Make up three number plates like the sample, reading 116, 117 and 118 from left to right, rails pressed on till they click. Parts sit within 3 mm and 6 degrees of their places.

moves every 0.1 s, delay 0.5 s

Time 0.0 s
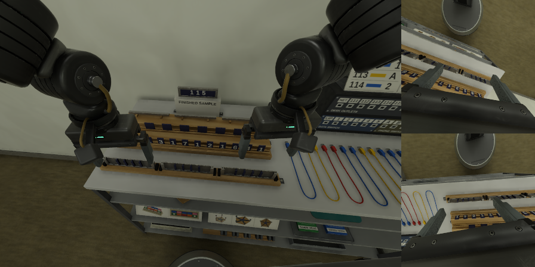C547 R539581300500600500400500494110e601503302 L454584297500600500400500495110e393504294

hold
R500498500 L500498500
R500492500e500492500 L500492500e500492500
R500484500e500484501 L500484500e500484501
R500478499e500478500 L500478499e500478500
R500474499e500476498 L500474499e500476498
R500474500e501476498 L500474500e499476498
R500476500e500478499 L500476500e500478499
R500479500e500479500 L500479500e500479500
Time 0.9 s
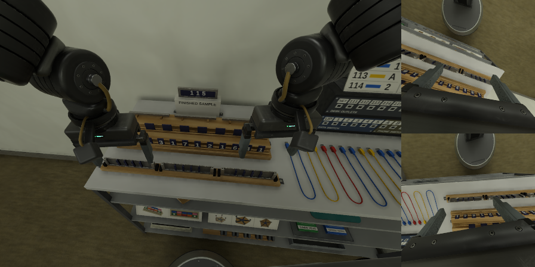C547 R539581300500600500400500494110e601502302 L454584297500600500400500495110e393504294

R500480500e500479500 L500480500e500479500
R500480500e500480500 L500480500e500480500
R500480500e500480500 L500480500e500480500
R500481500e500480501 L500481500e500480501
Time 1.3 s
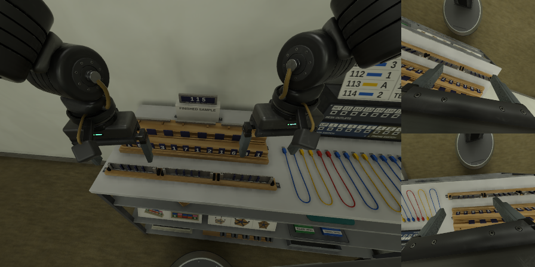C547 R539580300500600500400500494110e601502302 L454582297500600500400500495110e393503294

R500485499e499482503 L500485500e500482503
R500491499e499488503 L500491500e501488503
hold
R500500501
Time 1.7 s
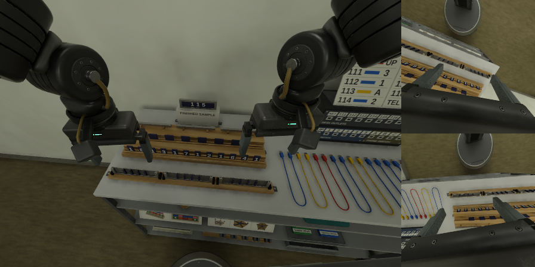C547 R539579300500600500400500494110e601502301 L454582297500600500400500495110e393503293

hold
hold
hold
B500500496
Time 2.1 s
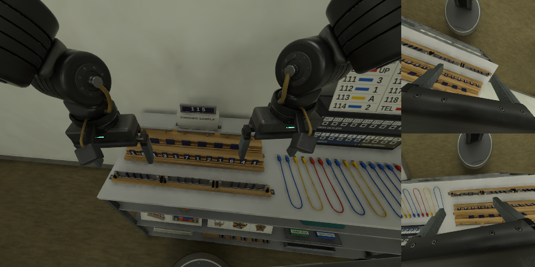C547 R539582300500600500400500494110e601503302 L454585297500600500400500495110e393504294

B500500485
B500500470
R502500500 B500500456
B500500444
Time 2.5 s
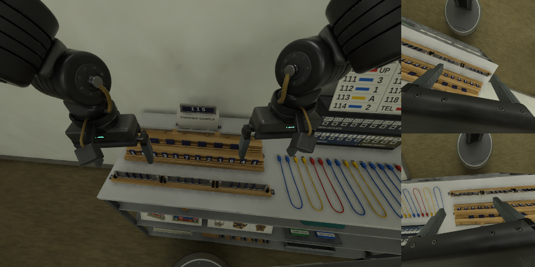C547 R539582300500600500400500494110e601503302 L454584297500600500400500495110e393504294

R503500499 L503499500 B500500435
B500500430
R501499499 L501500499 B500500429
L500500499 B500500430
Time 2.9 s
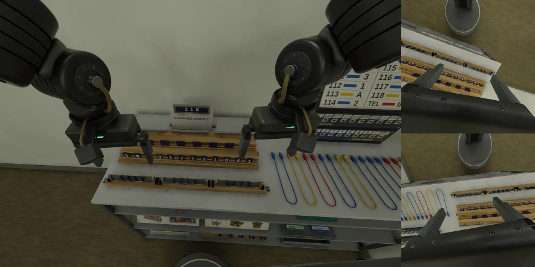C547 R539581300500600500400500494110e602503302 L454584297500600500400500495110e394504294

B500500434
B500500442
B500500453
B500500466
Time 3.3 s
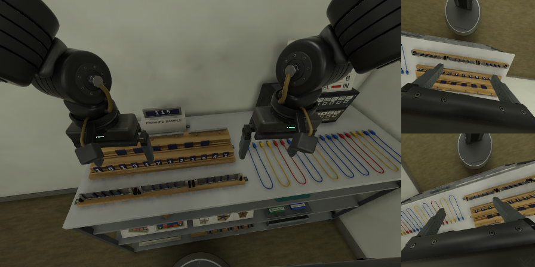C547 R539581300500600500400500494110e601503302 L454584297500600500400500495110e393504294

R498500500 B500500480
R497500500 L497500499
hold
hold
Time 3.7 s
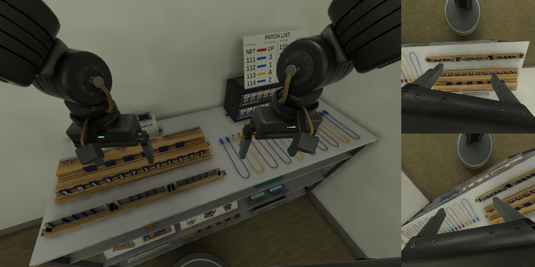C547 R539581300500600500400500494110e601503302 L454584297500600500400500495110e393504294

hold
hold
R503500500500501500500 L495504502500485500460e496493492
R504500500e504495494 L486509505500469500460e492488485
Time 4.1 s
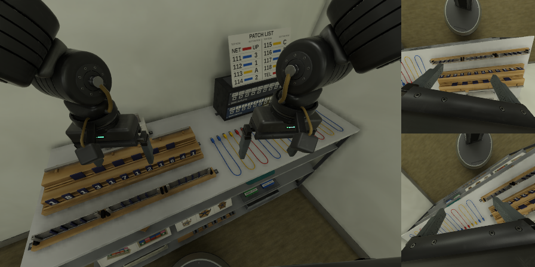C547 R539581300500600500400500494110e601503302 L454584297500600500400500495110e393504294

R504500500500502500500e505493492 L477514508500462500460e484497487
R504499500500502500500e505494492 L471517509500462500460e478511493
R504499501500502500500e505495493 L468519511500461500460e475518495
R505500501500502500500e505495493 L469520512501460500460e475519495
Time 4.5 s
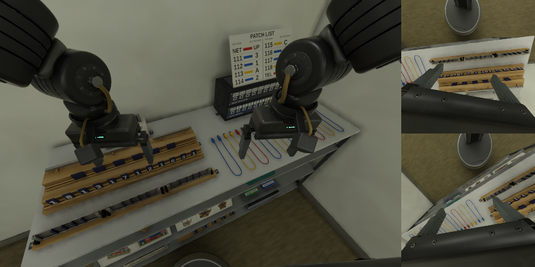C547 R539582300500600500400500495110e601503302 L453585298500600500401500487110e392503293

R506500501500502500500e505495493 L470520512501459500463e479511491
R507500501500503500500e505495493 L470520511500457500500e481508489
R507500500500503500500 L470519510500454500500e480513491
R506500500500503500500 L469519510500453501500e480518493
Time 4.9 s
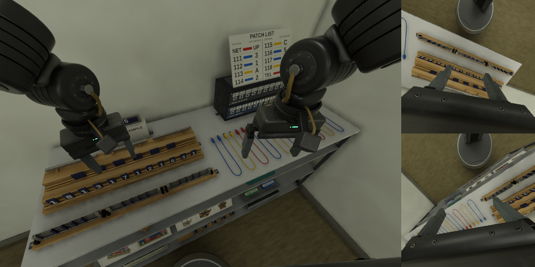C547 R542581300500600500400500498110e603500299 L442592302500600500424500434059e384505289

R506500501500503500500 L468520511500451501500e480519493
R506500501500503500500 L469520512501450500500e481518491
R507500501500502500500 L470520512501449500500
R508500500500502500500 L470519511500448501500
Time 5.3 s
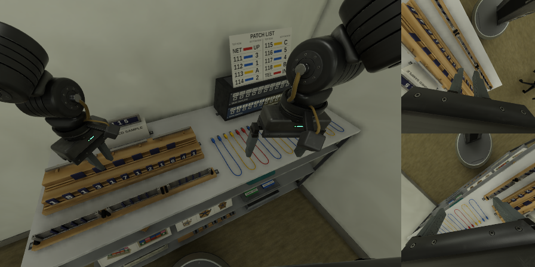C547 R544582301500600500400500502110e605499296 L429601307501600500479500402022e374511286

R508499500500503500500 L469519510500447501500
R508499501500504500500 L470519511501447500500
R508500502500503500500e506498494 L469520511500447500500e488516491
R508500501500503500500e505496492 L469521511500447501500e490514493
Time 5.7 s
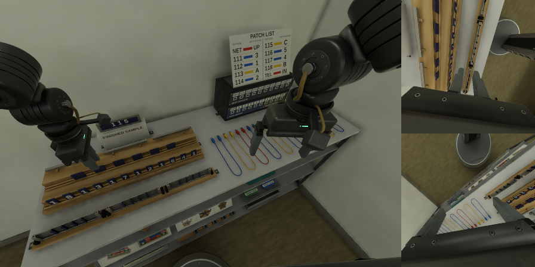C547 R547582301500600500400500506110e609499295 L416610312501600500551500414022e366519282

R508500501500503500500e505496492 L469520511500448501500e490516494
R508500501500503500500e505497492 L470519511501449500500
R507499501500503500500 L470519511501451500500
R507500500500503500500 L469520511500452501500
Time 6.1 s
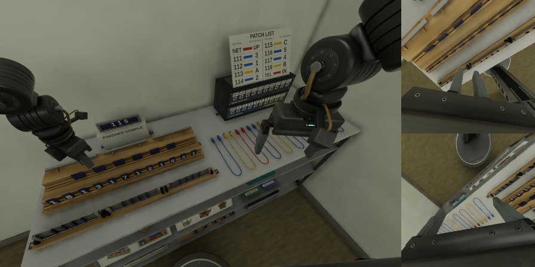C547 R550582301500600500401500510110e612500293 L402618317500600499597499476022e360528279

R507500501500503500500 L469520511500454501500
R507500501500503499500 L470520512500455501500
R506500501500503500500 L470520511500457500500
R506500501500502500500 L470520511501459500500
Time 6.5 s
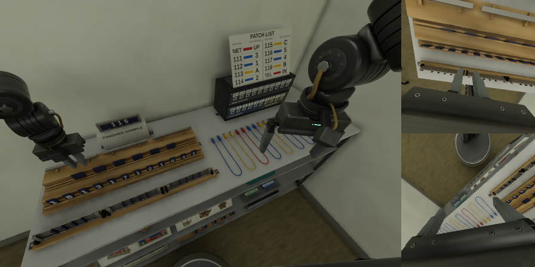C547 R554582302500600500401500515110e614499289 L389627322501600500587499550022e356535276

R506500500500502500500 L472522510501461501500
R506500500500502500500 L475524509500462501500
R505500500500502500500e503498495 L482529506500463500500
R505500501500502500500e501495493 L490532504501466500500
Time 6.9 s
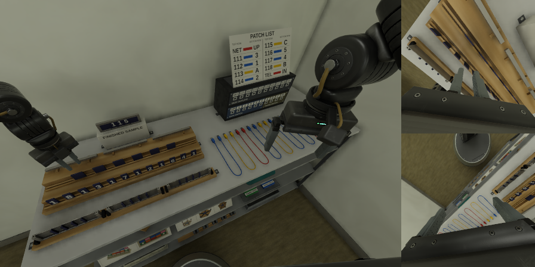C547 R556582302500600500402500519110e617500288 L376636327500600499536501593022e354543275

R505500501500502500500e501495493 L496527502501479501500
R504499500500502500500e502496494 L499519500500492501500
R503499500e500498497 L501509500500499500500
R502500500 L501504499
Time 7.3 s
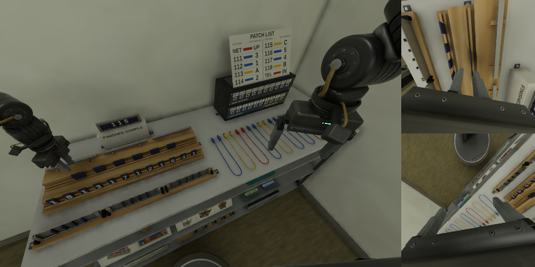C547 R559582302500600500402500522110e619500286 L365647330500600499479501598022e354550277

L500501500
hold
hold
hold
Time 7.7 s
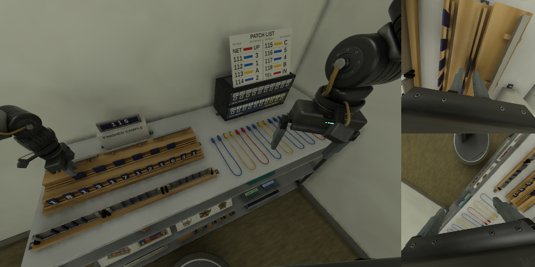C547 R560581302500600500403500524110e620499284 L365655331500600500461500592022e355555279

L500504500
L499508500
L499509500
L499508500
L499506500
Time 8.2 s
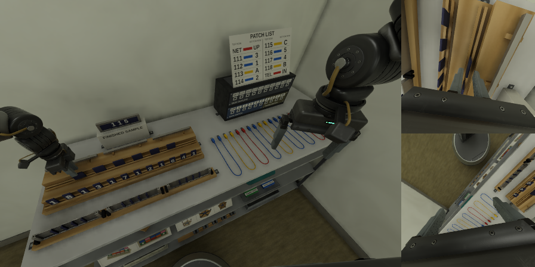C547 R561582302500600500403500524110e620499284 L364656331500600500461500592022e355556279

L500502500
hold
L500499500500500500478
hold
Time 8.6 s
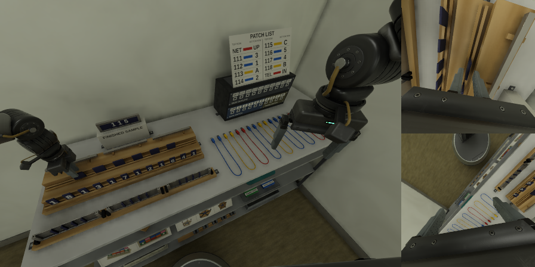C547 R561582302500600500403500524110e619499284 L364659331500600500461500592022e355558280

hold
hold
hold
hold
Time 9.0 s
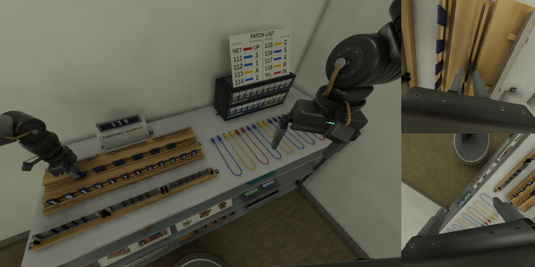C547 R561582302500600500403500524110e619499284 L364660331500600500461500592022e356558280

L501492500
L500483497e496488495
L499475486e489482484
L499474472
L498483458
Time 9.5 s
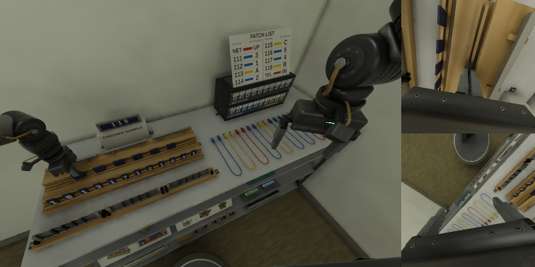C547 R561582302500600500403500524110e620499284 L364660331500600500461500592004e356558280

L496495448
L496501444
L497502445
L497502445
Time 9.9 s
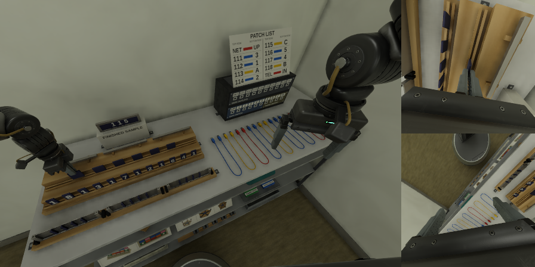C547 R561582302500600500403500524110e619498284 L364652327500600500461500592004e351552272

L497501445
L497502449
L497504454500500500500
L498506468
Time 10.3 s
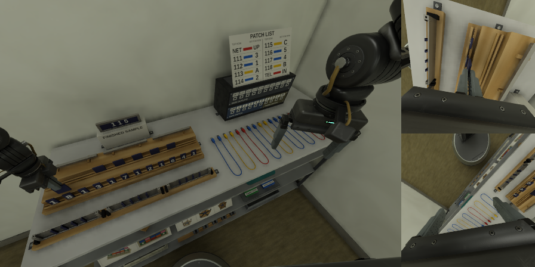C547 R561581302500600500403500524110e620499284 L362649306500600500461500592004e343554252

L499507483
L500506495
hold
hold
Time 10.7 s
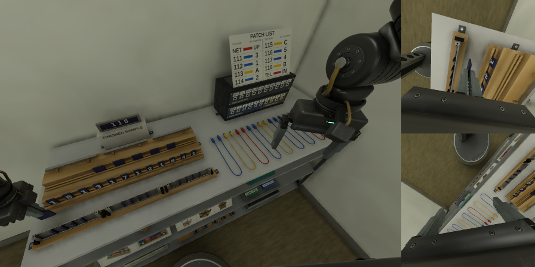C547 R561581302500600500403500524110e619499284 L360650283500600500461500592004e339558230

L500500500
L500500499
hold
L500501500
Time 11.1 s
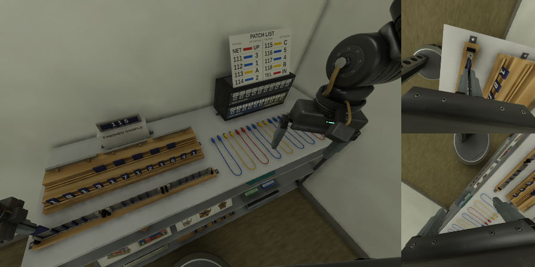C547 R561581302500600500403500524110e620499284 L360653276500600500461500592004e339559226

L500503500
L499505499
L499507499
L500511500
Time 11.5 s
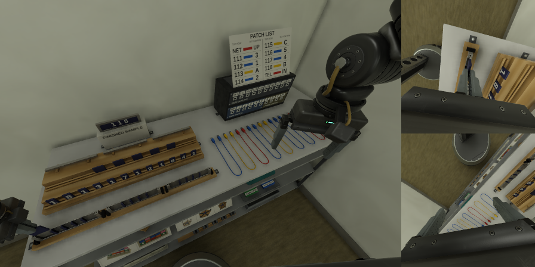C547 R561581302500600500403500524110e620499284 L360653277500600500461500592004e339559226

L500518500
L500522500
L500518500
L500512500
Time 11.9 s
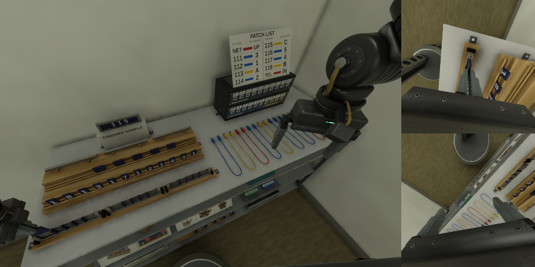C547 R561581302500600500403500524110e619499284 L360654276500600500461500592004e339559226

hold
hold
hold
hold
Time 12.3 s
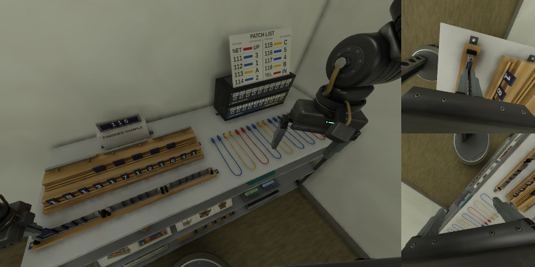C547 R561581302500600500403500524110e620499284 L360662276500600500461500592004e339559230

L500501500500500500518
hold
hold
hold
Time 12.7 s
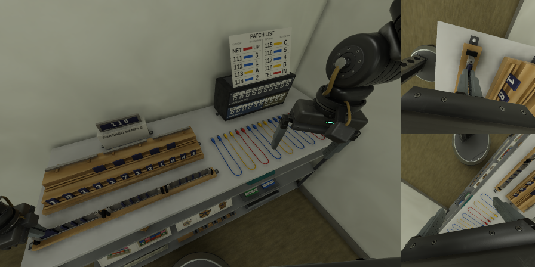C547 R561581302500600500403500524110e619499284 L360664276500600500461500592004e339560231

L500498500
L500492500
L499486503
L495483516
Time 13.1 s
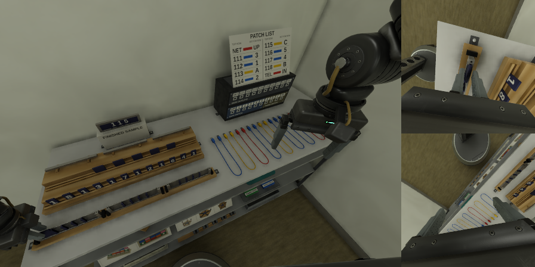C547 R561581302500600500403500524110e619499284 L360664276500600500461500592022e339560231

L489484530
L484490541
L482497546
L483502544
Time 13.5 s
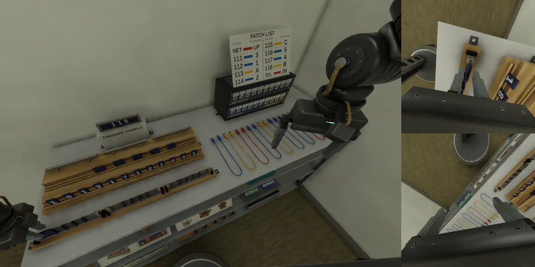C547 R561581302500600500403500524110e620499284 L359661277500600500461500592022e339559229

L486503537
L491504524
L495505513
L498505505
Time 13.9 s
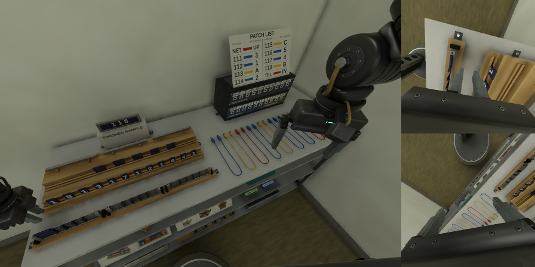C547 R561581302500600500403500524110e619499284 L354657292500600500461500592022e340558241

L499503501
hold
hold
hold
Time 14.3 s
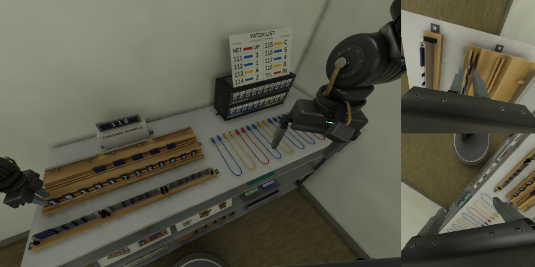C547 R561581302500600500403500524110e619499284 L349659304500600500461500592022e342558252

L500504500
L500508500
L500509500
L500508500
L500505500
